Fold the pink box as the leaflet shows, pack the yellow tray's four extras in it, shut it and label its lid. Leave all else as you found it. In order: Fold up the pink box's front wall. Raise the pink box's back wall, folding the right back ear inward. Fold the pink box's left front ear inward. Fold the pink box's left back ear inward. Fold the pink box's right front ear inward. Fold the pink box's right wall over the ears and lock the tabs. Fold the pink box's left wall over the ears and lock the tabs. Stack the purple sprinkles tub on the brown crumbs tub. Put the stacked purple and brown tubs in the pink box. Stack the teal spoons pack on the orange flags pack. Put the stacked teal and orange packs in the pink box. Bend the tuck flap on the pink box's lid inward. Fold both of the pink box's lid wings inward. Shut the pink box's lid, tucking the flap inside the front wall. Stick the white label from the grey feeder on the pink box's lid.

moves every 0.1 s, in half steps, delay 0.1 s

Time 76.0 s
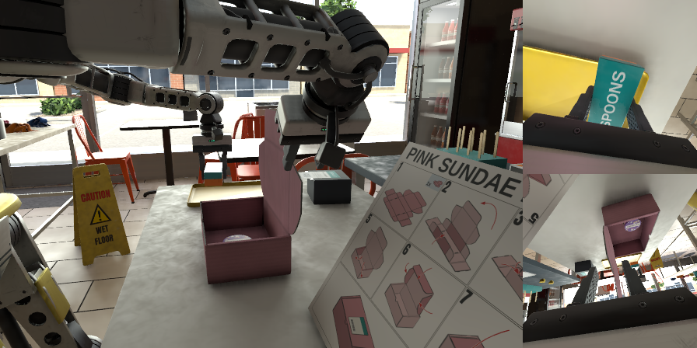C515 R516534387485572568402499480041e462489315 L464571504500600500400500490050e394506522

L519466379498496501500
L521466378498494501500
L525472377500494500500
L530480378500494500500e574510443
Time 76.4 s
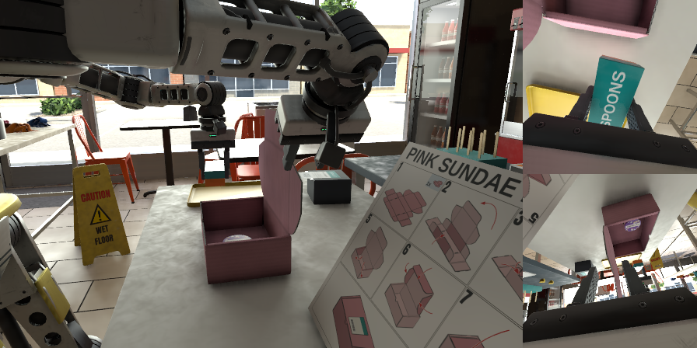C515 R516534387485572568402499480041e462489315 L469563477500600500401500486050e406509516

L534488379e576506434
L538498380500496500500
L545512382500494500500
L548520394
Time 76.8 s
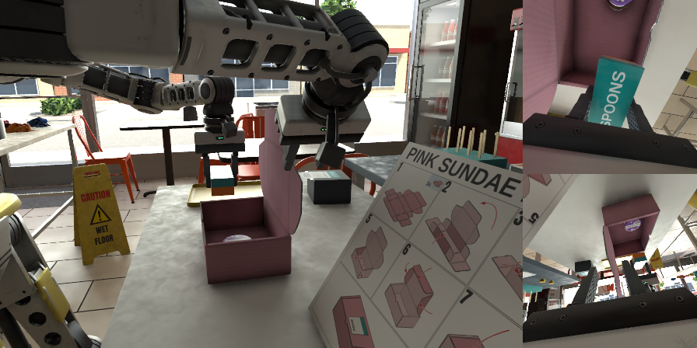C515 R516534387485572568402499480041e462489315 L477562450500600500402500483050e422511501

L530514436498498499500
hold
L501502502
L501500502500500500500
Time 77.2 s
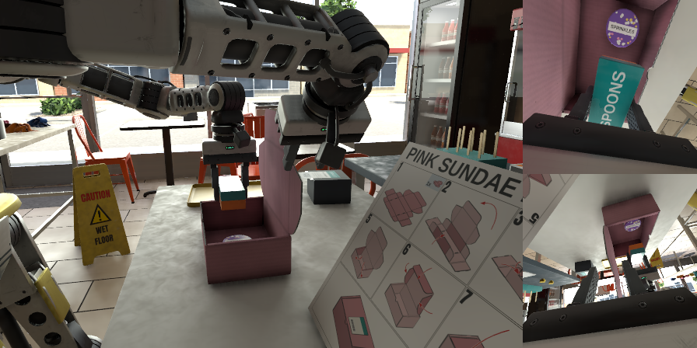C515 R516534387485572568402499480041e462489314 L482564438500600500402500481050e430513488

hold
L500506500
L500540500
L501576498500498500500
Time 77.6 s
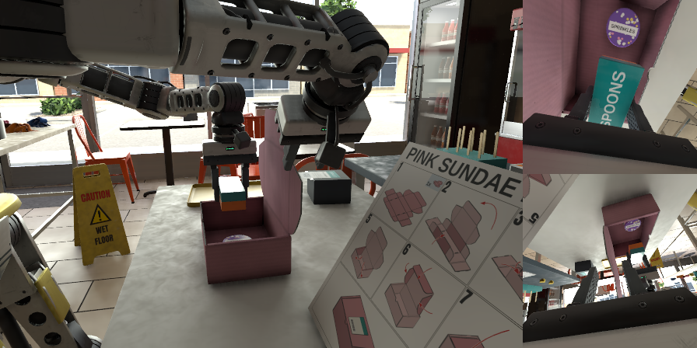C515 R516534387485572568402499480041e462489314 L482566438500600500402500481050e430513488

L501588498e492530486
L502580499e493524488
L500560500
L500538500
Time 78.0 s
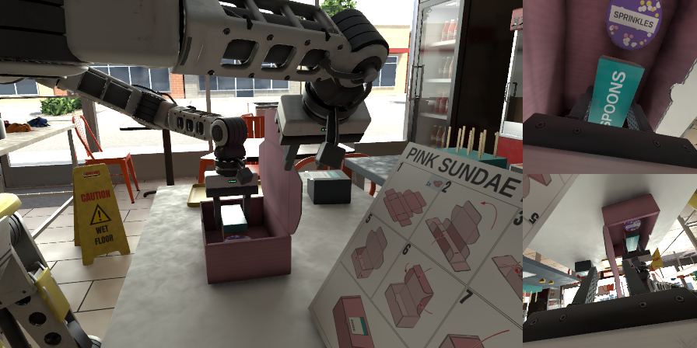C515 R516534387485572568402499480041e462489315 L482584438499600500402499480050e429520485

L500520500
L500512500
hold
hold
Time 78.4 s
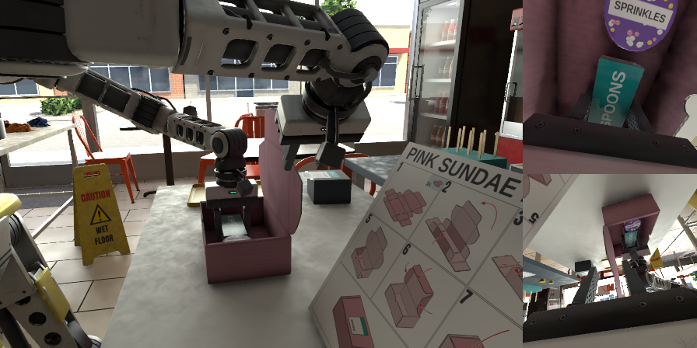C515 R516534387485572568402499480041e462489315 L483589438500600500402500480050e428522484

hold
hold
L500500500500500500512
hold
hold
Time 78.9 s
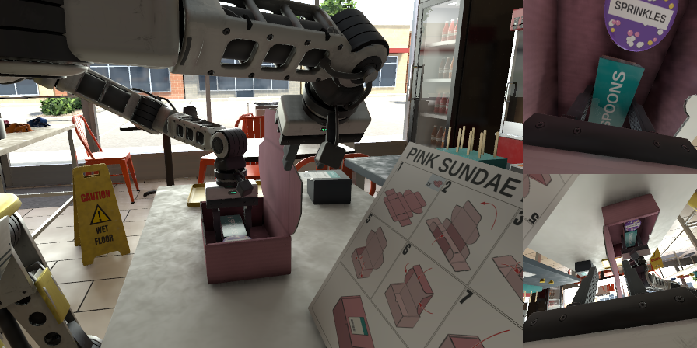C515 R516534387485572568402499480041e462489315 L483589438500600500402500480062e428522484

hold
L500492500
L500456500
L501416502
R500498500 L496400501498500499500
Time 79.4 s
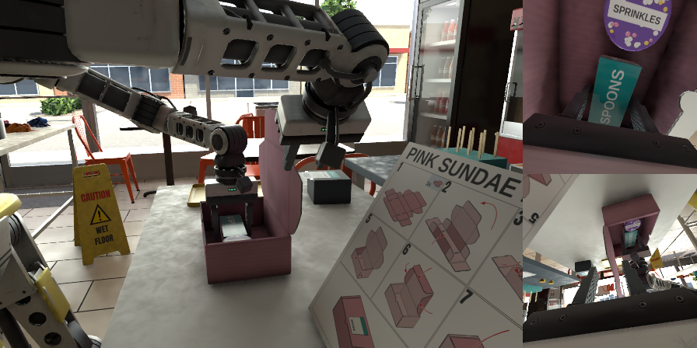C515 R516534387485572568402499480041e462489315 L483584438500600500402500480062e428521485

R501498498 L489400505493500498496e501462535
R503494495 L477404516479500497500e479470560
R502492493 L468406529464500495494e451482581
R504490491 L478408549455500493500
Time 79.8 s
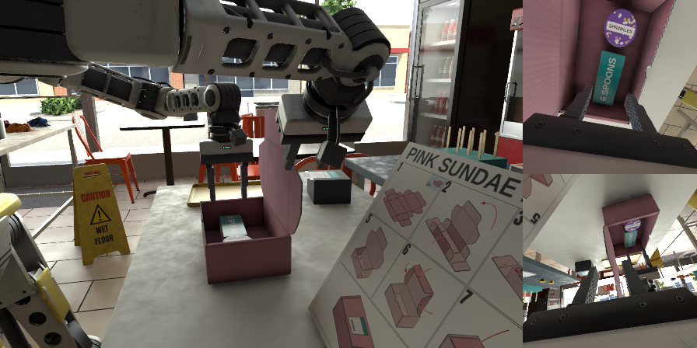C515 R517533387485572568402499480041e462489314 L480562439502600492402501480058e427513494

R505492488 L498408563452500490496
R505500488 L521412569452500490500
R502506491499500498500 L539414570452500492496
R499508498 L557414566450500493500
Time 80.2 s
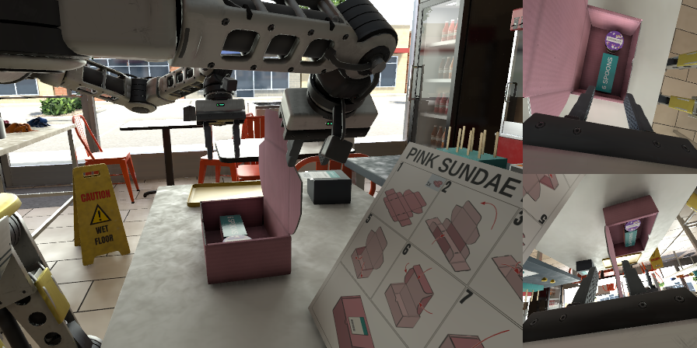C515 R517532385485572568402499480041e462489314 L479542452509590458402501480050e414511510

R498510507 L568416554450500491494
R496508516 L582418528445500488500
R496504516502498499500 L584424504443500488500
L555454496465500493500
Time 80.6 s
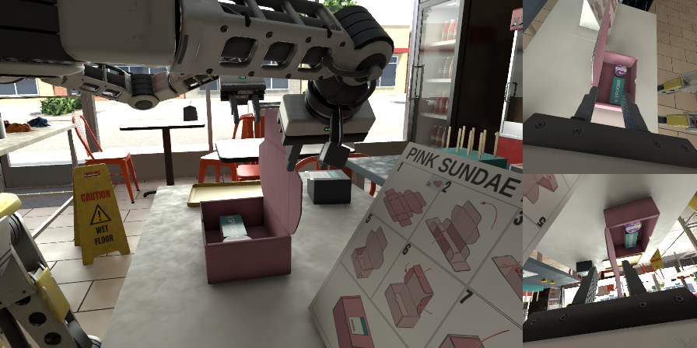C515 R517533386486572568402500480041e461489314 L494523464515566426402500480040e417508508

R499500502500500500500
R498500501
L500502500500498500500
hold
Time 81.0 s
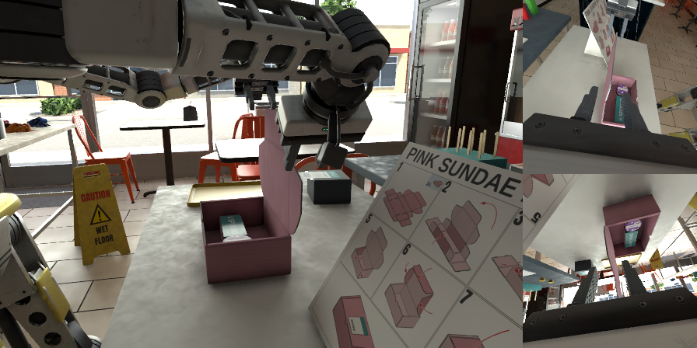C515 R516534387486572568402500479041e462490314 L501517463517553417402500480040e422507504

R501504504500500500494 L501504496500500500495
R496524524 L505518474501500502500
R493546545501498502494 L513532449501500502495
R494556553 L516540438499498502500
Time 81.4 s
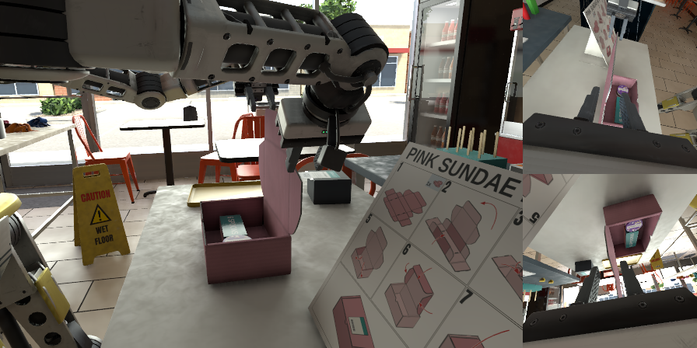C515 R516536389486572568402500479035e462491315 L501518461517553417402500480035e422508503

R494552549499500502500e514518538 L514538443499498502500
R496532530 L507522465
R499510511500500500470 L503504489500500500470
hold
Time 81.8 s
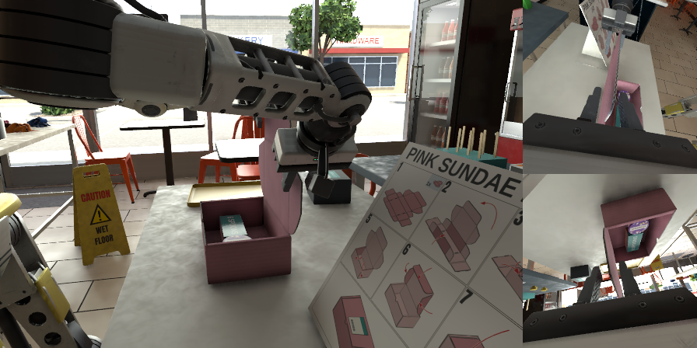C515 R515546399484572567402498479030e464495323 L504526449517553417402498479030e424512498

hold
hold
L498500501502500493500
L489504499507500465500
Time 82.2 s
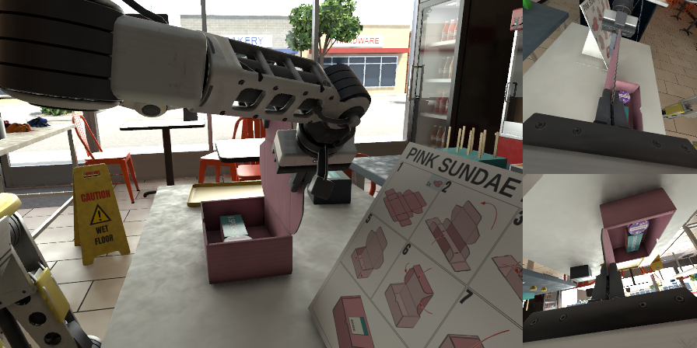C515 R515546399484572567402498478002e464495323 L504526449517553417402498479002e425512498

L481506497515500432500e426544549
L474512497519500408500
L474518497522500397500
L478522496523500399500
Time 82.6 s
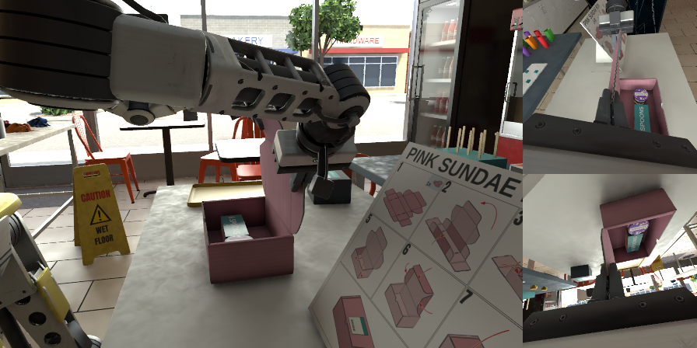C515 R515546399484572568402499478002e464495323 L501526448540548422412543481002e411520506

L483524498520500404500
L487526499520500412500
L494524500518500421500e448588429
L498522499515500426500e464598388
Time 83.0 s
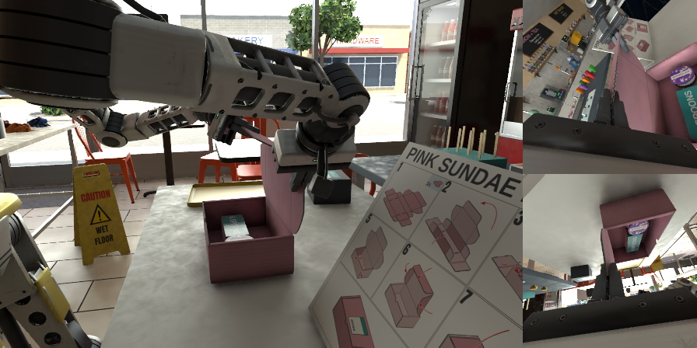C515 R515546399484572567402499478002e464495322 L496531448566519427464593492002e392536505

L500524500515498426500e479582375
L500522500514498430500e494552394
L502514499508498454500e502524439
L502504499503498487500
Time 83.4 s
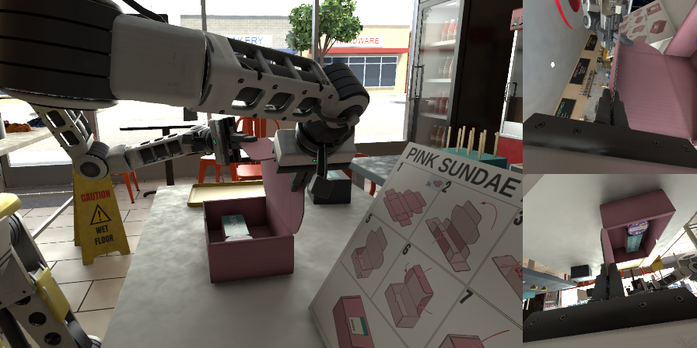C515 R515546399484572567402499478002e464495322 L496536448568490428518598504002e387552482

L500494500494498524500
L500484500489500553500
L500482500487500566500
L502480501486500570500
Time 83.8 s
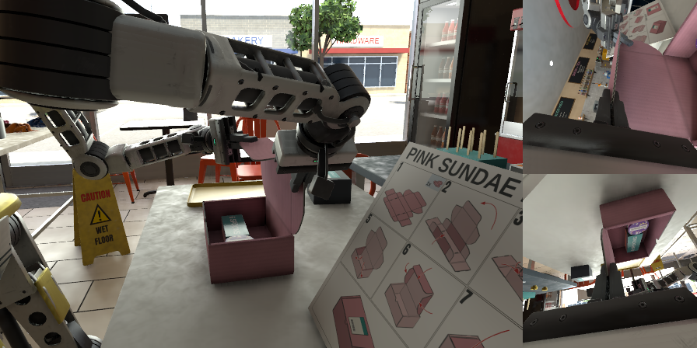C515 R515546399484572568402499479002e464495322 L496534447569498428504600501002e387550487

L505480503484500573500
L507482502484500573532
L507486502488500555500
L503488505491498536523
